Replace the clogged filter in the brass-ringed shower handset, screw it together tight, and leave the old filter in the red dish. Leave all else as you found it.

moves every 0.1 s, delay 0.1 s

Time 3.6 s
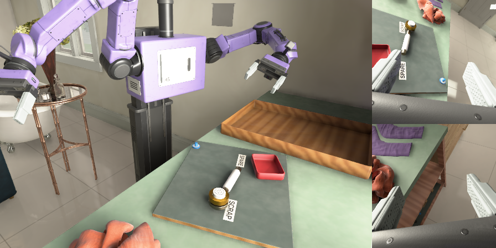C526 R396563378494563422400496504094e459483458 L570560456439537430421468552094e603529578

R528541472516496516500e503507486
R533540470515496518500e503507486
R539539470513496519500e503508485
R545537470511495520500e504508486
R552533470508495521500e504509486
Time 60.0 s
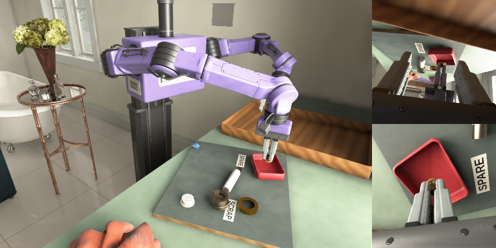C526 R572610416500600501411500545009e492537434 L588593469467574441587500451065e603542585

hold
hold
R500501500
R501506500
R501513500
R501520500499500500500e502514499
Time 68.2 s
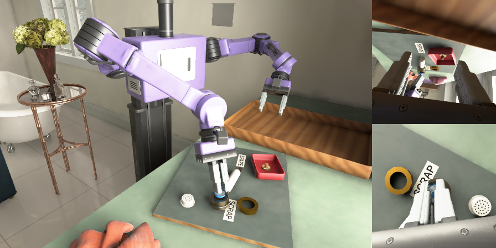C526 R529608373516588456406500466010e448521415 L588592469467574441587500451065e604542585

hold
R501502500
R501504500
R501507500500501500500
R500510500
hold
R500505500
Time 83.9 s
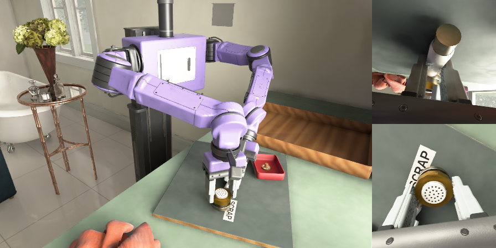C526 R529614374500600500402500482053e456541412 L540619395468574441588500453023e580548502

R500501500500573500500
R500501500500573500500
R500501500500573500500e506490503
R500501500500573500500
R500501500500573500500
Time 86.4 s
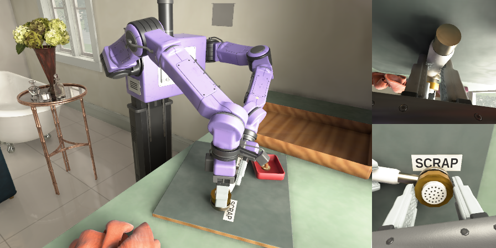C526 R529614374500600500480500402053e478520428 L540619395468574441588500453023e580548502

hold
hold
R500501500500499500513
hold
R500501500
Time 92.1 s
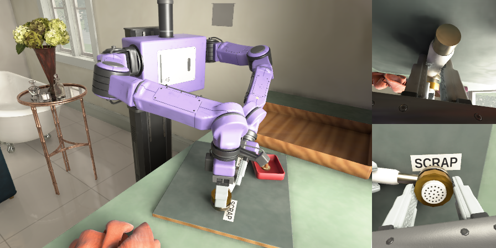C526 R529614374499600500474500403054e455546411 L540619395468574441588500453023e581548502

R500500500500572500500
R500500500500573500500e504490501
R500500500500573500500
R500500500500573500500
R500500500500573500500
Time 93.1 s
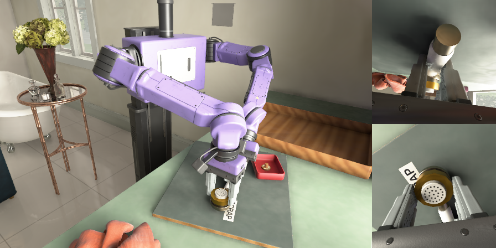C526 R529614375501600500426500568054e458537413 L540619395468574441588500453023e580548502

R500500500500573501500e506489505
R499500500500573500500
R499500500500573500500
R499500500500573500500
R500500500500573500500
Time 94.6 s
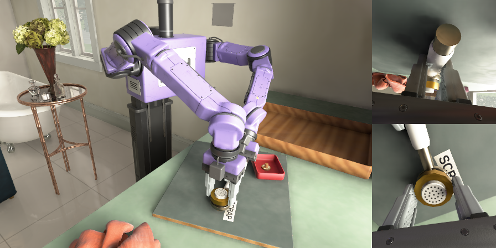C526 R529615374500600500577500436054e471522422 L540619395468574441588500453023e581548502

R501500501500573500500
R501500501500573500500
R500500501500569500500
R501500501500550500500e516497512
R501500500500528500500
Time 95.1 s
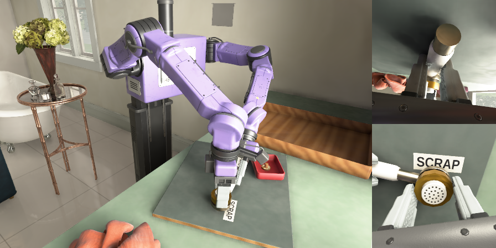C526 R529615375500600500486500401054e477520427 L540619395468574441588500453023e581548502

hold
hold
hold
hold
R500500501500500500513
hold
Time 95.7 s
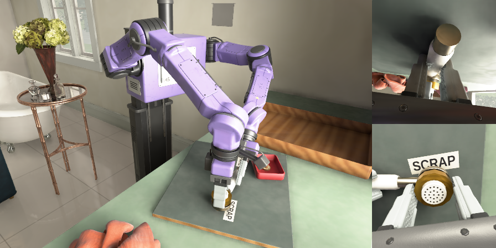C526 R529615374500600500471500404054e480519429 L540619395469574441588500453023e580548502

hold
hold
R499500500500487500500e502500501
R499500500500465500500
R500500500500444500500
R500500500500433500500
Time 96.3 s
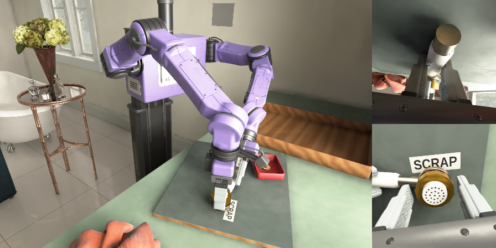C526 R529615375500600500483500402067e480519429 L540619395468574441588500453023e580548502

R500500500500429500500
R500500500500427500500
R500499500500427500500
R500499500500427500500
R500500500500427500500
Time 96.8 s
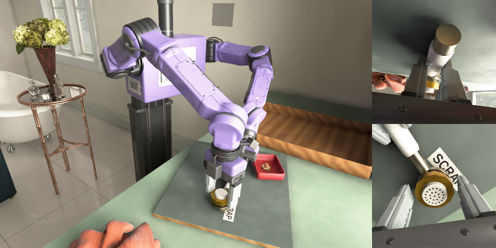C526 R529615375500600500579500439067e474521424 L540619395468574441588500453023e580548502

R500500500500427500500e483509487
R500500500500427500500
R500499500500427500500
R500500500500427500500
R500500500500427500500
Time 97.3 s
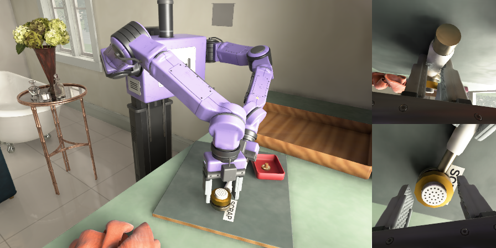C526 R529615374500600499596500527067e469523420 L540619395468574441588500453023e580548502

R500500500500427500500e486512490
R500500500500428500500
R500499500500428500500
R500500500500427500500
R500500501500427500500e489514492
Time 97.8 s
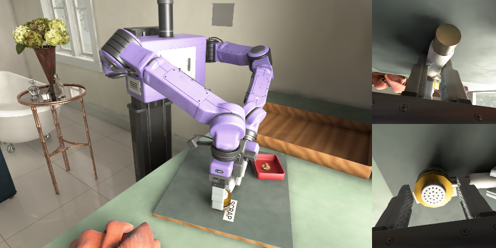C526 R529615374500600500527500596067e464528417 L540619395468574441588500453023e580548502

R499500501500427500500
R500500500500427500500
R500500500500427500500
R500500500500427500500e492515495
R500500500500427500500
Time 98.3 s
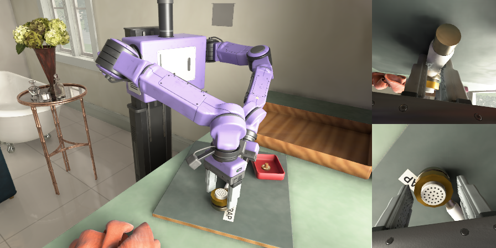C526 R529615375500600500431500572067e460533414 L540619395468574441588500453023e580548502

R500500500500427499500
R500500500500427499500
R500500500500427500500e494511498
R500500501500427500500
R499500500499427500500
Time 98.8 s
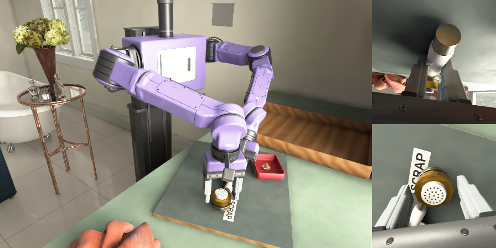C526 R529615375500600501403500478067e457539412 L540619395468574441588500453023e580548502

R500500500500427499500e493516497
R500500500500427500500
R500500500500427500500e496520497
R499499500500440500500
R499499500500462500500
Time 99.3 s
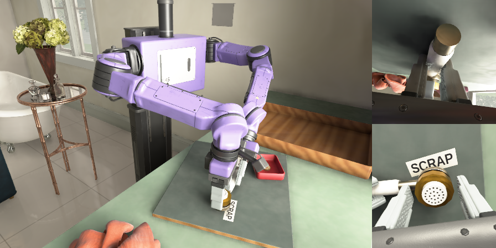C526 R529615375499600500469500405067e456544411 L540619395468574441588500453023e580548502

hold
R500500500500495500500
R501500500500499500478
hold
R500500501
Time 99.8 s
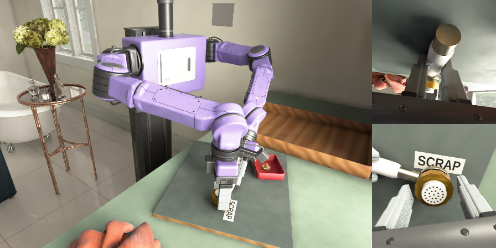C526 R529615374499600500502500400062e455547411 L540619395468574441588500453023e580548502

hold
hold
hold
R500500501500523500500e499501500
R500500501500546500500
R501500501500565500500
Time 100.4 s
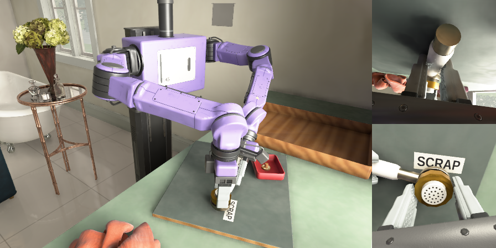C526 R529615374499600500492500400054e455547411 L540619395468574441588500453023e581548502

R501500500500571500500
R501500500500572500500e504491501
R500500500500573500500
R500500500500573500500
R500500500500573500500
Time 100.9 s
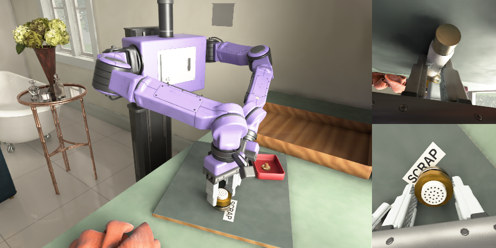C526 R529615375500600501412500453054e456543411 L540619395468574441588500453023e580548502

R500500500500573500500e505488502
R500500500500573500500
R500500500500573500500
R500500500500573500500e505488503
R500500500500573501500
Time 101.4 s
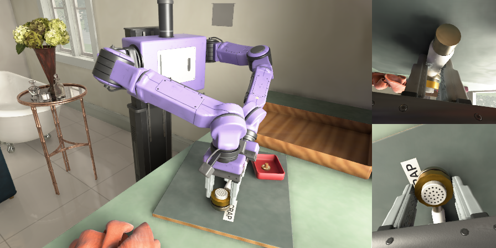C526 R529615375501600500414500551054e457538412 L540619395468574441588500453023e580548502

R500500500500573501500
R499500500500573500500e506488504
R499500500500573500500
R499500500500573500500
R500500500500573500500e509488506
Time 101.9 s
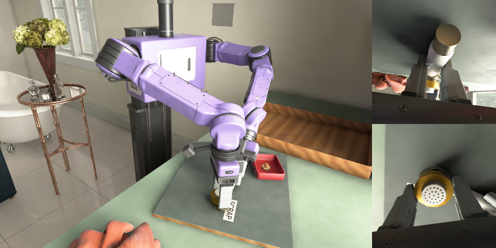C526 R529615375501600500500500600054e460533414 L540619395468574441588500453023e580548502

R500500500500573500500
R500500500500573500500
R500500501500573500500
R500500501500573500500e512489508
R500500501500573500500
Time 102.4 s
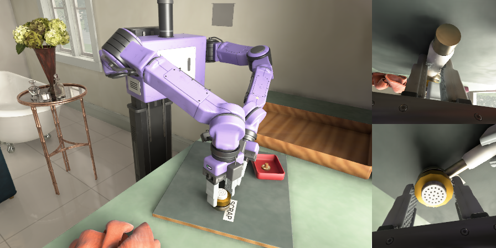C526 R529615374500600499586500552054e464527417 L540619395468574441588500452023e580548502

R500500501501573500500
R500500501500573500500
R500500501500573500500e514491510
R500500501500573500500
R501500501500573500500
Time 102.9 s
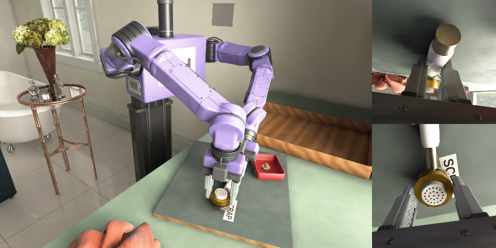C526 R529615374500600500588500453054e470523421 L540619395468574441588500453023e581548502

R500500501500573500500
R501500501500573500500e514495511
R501500500500573500500
R501501501500569500500e518496514
R500500500500550500500
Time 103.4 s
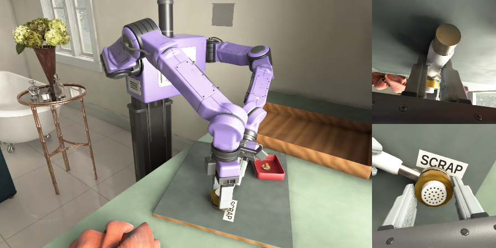C526 R529615374500600500505500400054e475521426 L540619395468574441588500453023e581548502

R500500501500528500500
hold
hold
hold
hold
R500500500500500500512
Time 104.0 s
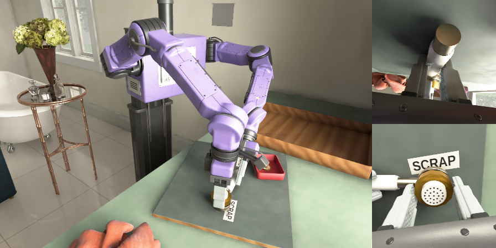C526 R529615375500600500471500404054e479520429 L540619395468574441588500453023e581548502

hold
R500500500
hold
R500500500500487500500
R500500500500465500500
R500500500500444500500
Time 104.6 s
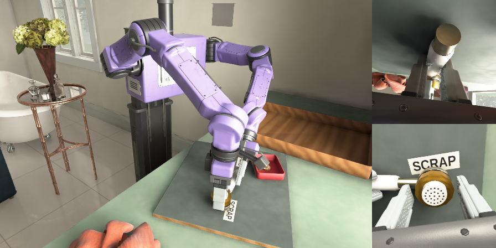C526 R529615375500600500473500404066e479520429 L540619395468574441588500453023e580548502

R500500500500432500500
R500500500500428500500
R500500500500426500500
R499500500500426500500e483506487
R500499501500426500500
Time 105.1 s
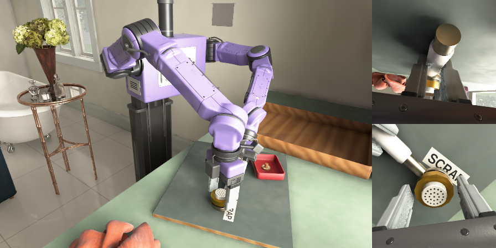C526 R529615374499600500557500418066e475521425 L540619395468574441588500453023e580548502

R500499501500426500500
R500499500500426500500
R500500500500426500500e485511488
R500500500500427500500
R500500500500427500500
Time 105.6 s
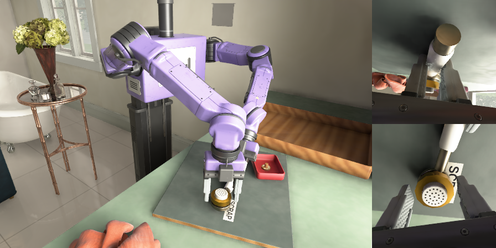C526 R529615375500600499600500509066e469524420 L540619395468574441588500453023e580548502

R500500500500427500500
R500499500500426500500e487513491
R500500500500426500500
R500500500500439500500
R500500500500461500500
